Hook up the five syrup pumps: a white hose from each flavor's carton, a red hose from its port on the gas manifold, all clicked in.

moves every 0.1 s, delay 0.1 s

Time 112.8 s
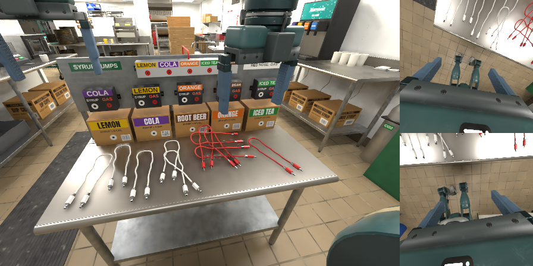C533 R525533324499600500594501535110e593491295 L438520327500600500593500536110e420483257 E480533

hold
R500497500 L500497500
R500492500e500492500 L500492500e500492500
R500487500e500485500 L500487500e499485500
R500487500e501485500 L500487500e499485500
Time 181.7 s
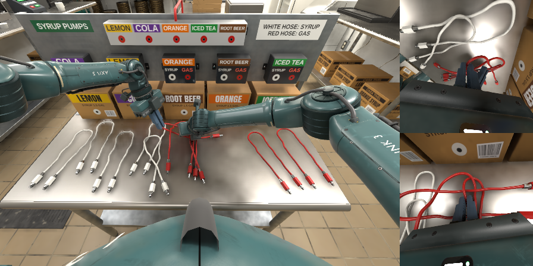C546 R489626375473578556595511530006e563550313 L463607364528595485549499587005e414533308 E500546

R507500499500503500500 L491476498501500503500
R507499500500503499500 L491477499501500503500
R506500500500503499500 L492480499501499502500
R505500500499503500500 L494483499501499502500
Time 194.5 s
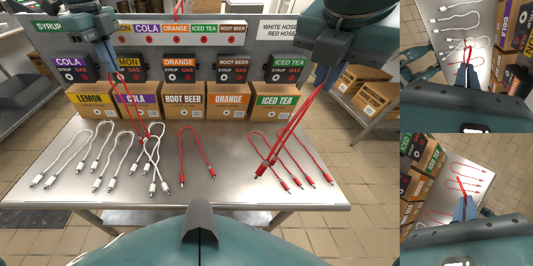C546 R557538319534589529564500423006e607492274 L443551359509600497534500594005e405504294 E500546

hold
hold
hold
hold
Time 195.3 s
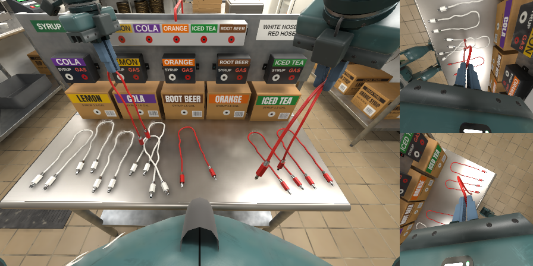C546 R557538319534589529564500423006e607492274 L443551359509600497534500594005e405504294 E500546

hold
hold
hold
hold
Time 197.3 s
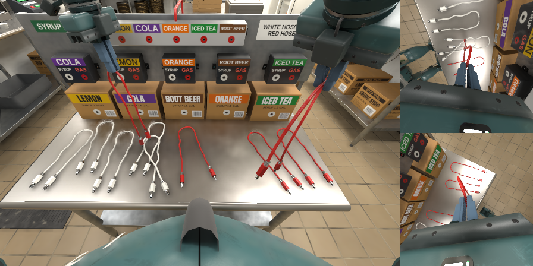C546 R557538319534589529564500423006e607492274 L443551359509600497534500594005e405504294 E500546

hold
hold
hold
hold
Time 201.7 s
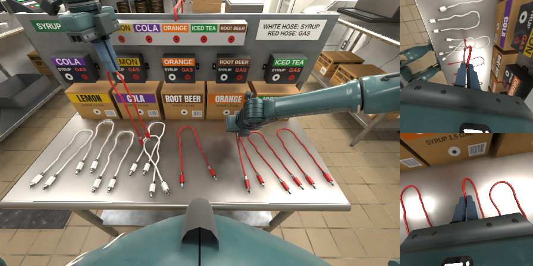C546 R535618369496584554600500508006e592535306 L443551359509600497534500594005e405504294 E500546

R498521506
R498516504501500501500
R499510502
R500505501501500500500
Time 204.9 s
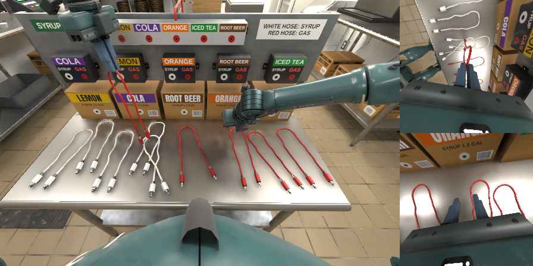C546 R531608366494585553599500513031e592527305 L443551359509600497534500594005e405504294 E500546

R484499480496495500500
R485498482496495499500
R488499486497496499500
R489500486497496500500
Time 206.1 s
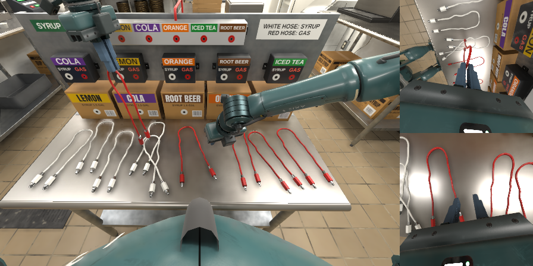C546 R514609345487592538595500532031e584524308 L443551359509600497534500594005e405504294 E500546

R491505487497497499500
R491508488498497499500
R490514487498496499500
R493523490498497500500
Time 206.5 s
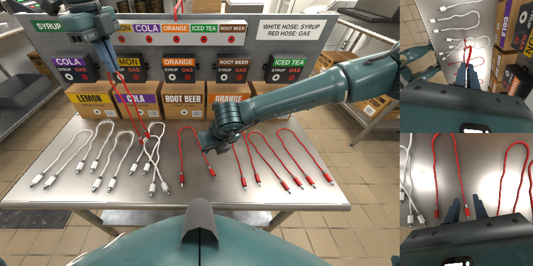C546 R509613338487593533593500537031e581526310 L443551359509600497534500594005e405504294 E500546

R497531495
R499530498
R499524500
R500518500
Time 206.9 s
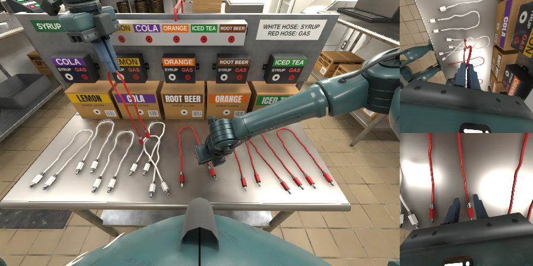C546 R507625336487594532592500538031e578534311 L443551359509600497534500594005e405504294 E500546

R500514499
R500507500
hold
hold
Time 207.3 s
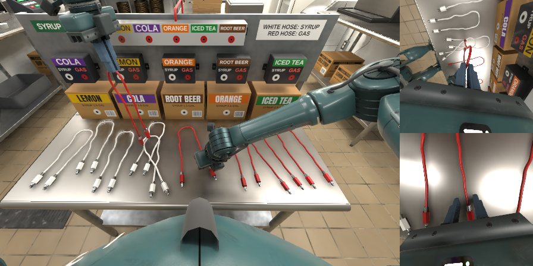C546 R507629336486594532592500538030e578537312 L443551359509600497534500594005e405504294 E500546

R500502500500500499476
hold
hold
hold
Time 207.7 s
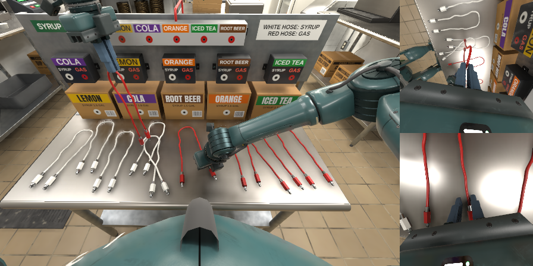C546 R507629336486594532592500539012e577537312 L443551359509600497534500594005e405504294 E500546

hold
R503502502500500499500
hold
hold
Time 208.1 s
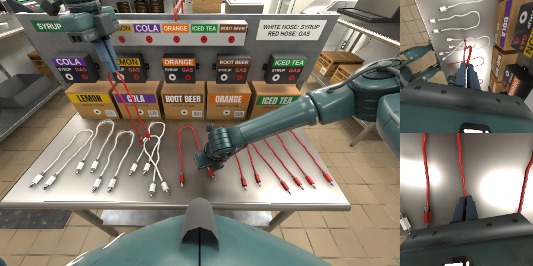C546 R507629336486594531592501539006e577537312 L443551359509600497534500594005e405504294 E500546

hold
R502495502500501499500
R499489501500503499500
R488487498500510500500
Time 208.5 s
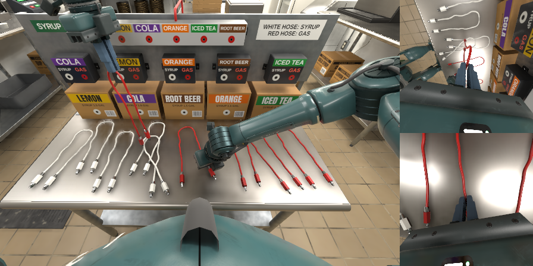C546 R507627336487594532593500537005e577535311 L443551359509600497534500594005e405504294 E500546

R480490496500517500500
R476498495500521500500
R477506495501520500500
R485510497501513500500
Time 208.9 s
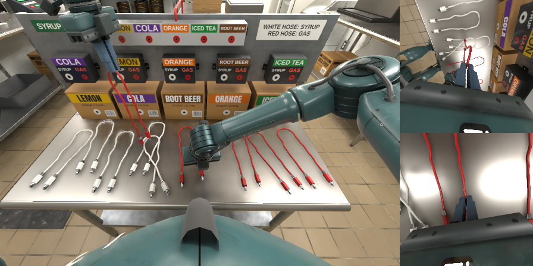C546 R497626334497594534600500510005e565538314 L443551359509600497534500594005e405504294 E500546

R494511499500505500500
R499507500
R500503500
hold
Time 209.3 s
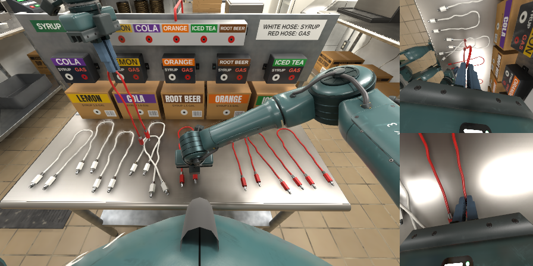C546 R496629334498594534600500505005e562541314 L443551359509600497534500594005e405504294 E500546

hold
hold
R500500500500500500525
hold
hold
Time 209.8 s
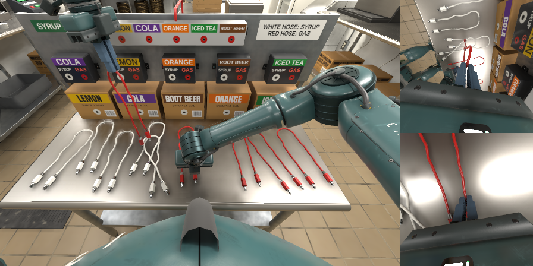C546 R496629334498594534600500505012e563541314 L443551359509600497534500594005e405504294 E500546

hold
hold
hold
hold
hold
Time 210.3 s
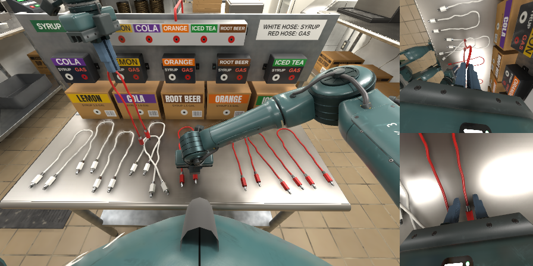C546 R496629334498594534600500505030e563541314 L443551359509600497534500594005e405504294 E500546

R500499500
R500493500
R501485500 L501499499
R502471500500501500500e507477499 L502497498
R506459500500502500500 L503495496e500495497
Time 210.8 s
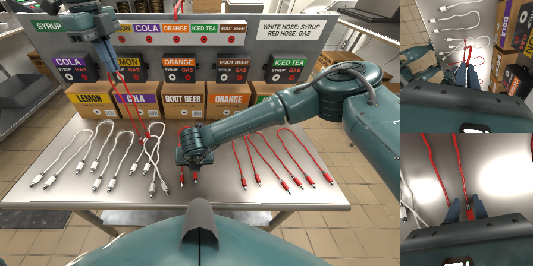C546 R496624334498594534600500505030e563539314 L443551359509600497534500594005e405504294 E500546

R519453499498505500500 L505493493500501499500
R533454498496509500500 L508491491500502499500
R544458497495511500500 L512491488500503499500
R548462497494512500500 L517490485500504499500
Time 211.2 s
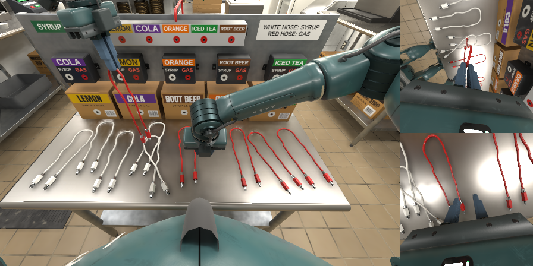C546 R509602333501595530600501493030e578523310 L447547355510599497537499593005e404501292 E500546

R548465497494513500500 L522490480500504498500
R544470497495512500500 L526491477499505498500
R534477498496509500500 L531492475500506497500
R523484499497506500500 L536493472500507497500e503491496
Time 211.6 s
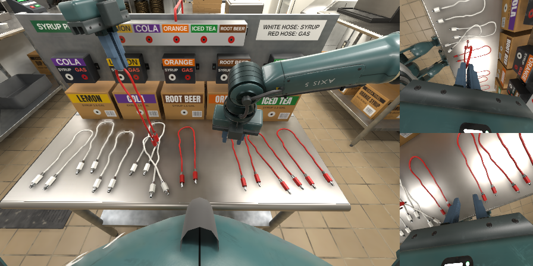C546 R526590332505597523598501478030e592518303 L456544347512599496543499590005e404499290 E500546

R516489499498504500500 L539496471500508497500e506490497
R514490499499504500500 L542499470500508497500e509492499
R521485499498506501500 L543502470500507497500e511494502
R530478499497509501500 L544503471500507497500e514493504
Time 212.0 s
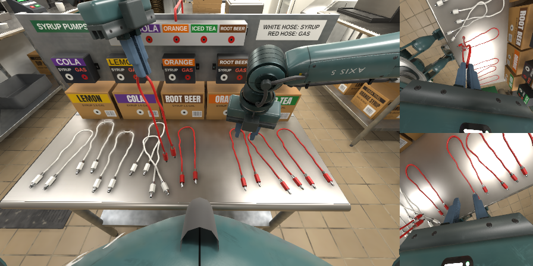C546 R535583331505598519595501470030e602515296 L476543332516599495554496584005e408495289 E500546

R537472498496510501500 L544504473500506497500
R537472498496510501500 L541506475500505497500
R529478499497508501500 L537506477500505498500
R520485499498506501500 L533506480500504498500
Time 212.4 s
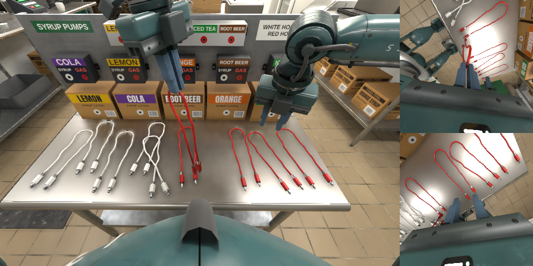C546 R550572331506599513590501457030e612514287 L494545321519598494560494579005e415493292 E500546

R515489499498504500500 L529505483500503498500
R514489499498504500500 L524504486500503498500e515495502
R522482499497506501500 L520504489
R532475498497509502500 L515503492500501499500
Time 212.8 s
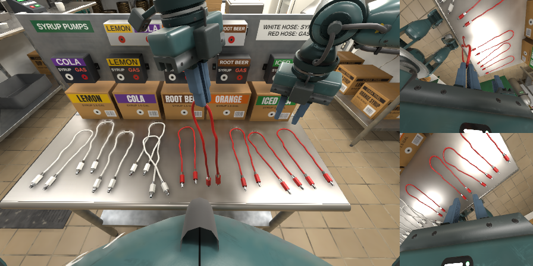C546 R558566330505599509587500450030e616514282 L505547315520598493563492577005e422491294 E500546

R541468498496512503500e516497476 L511502494500501499500
R545463498495513503500 L506501496
R542465498496512502500 L503501498
R536471498497511502500 L502500500
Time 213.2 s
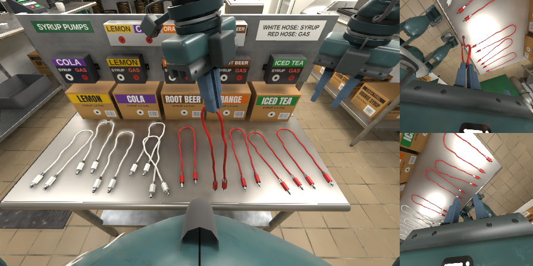C546 R574553330502600503577501437030e621514274 L508548313521597493564492576005e424491294 E500546

R525480499498508502500 L501500500
R516487499498505501500
R507494500
hold
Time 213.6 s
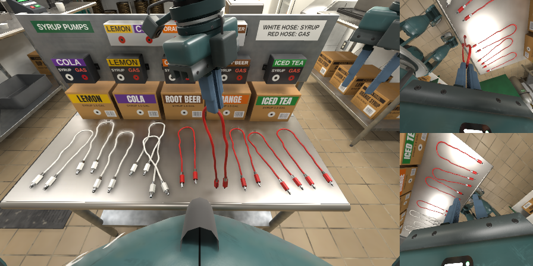C546 R584545329499600500570500429030e624514270 L508548313521597493564492576005e425491294 E500546

hold
hold
hold
hold
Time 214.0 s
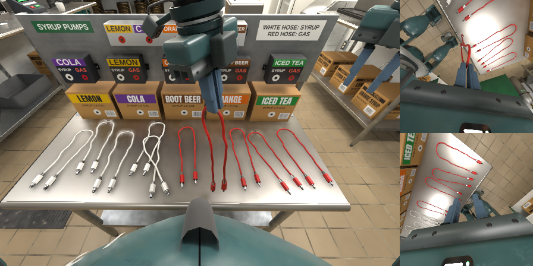C546 R584545329500600500570500429030e624514270 L508548313521597493564492576005e425491294 E500546

R500501500
hold
hold
hold
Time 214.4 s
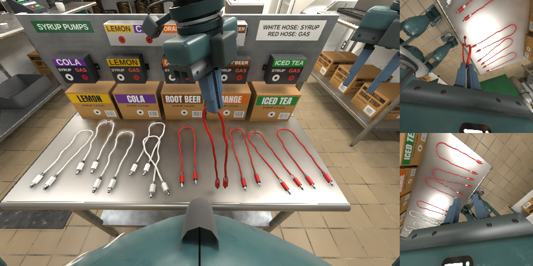C546 R584545329500600500571500429030e624514270 L508548313521597493564492576005e425491294 E500546

hold
hold
hold
hold
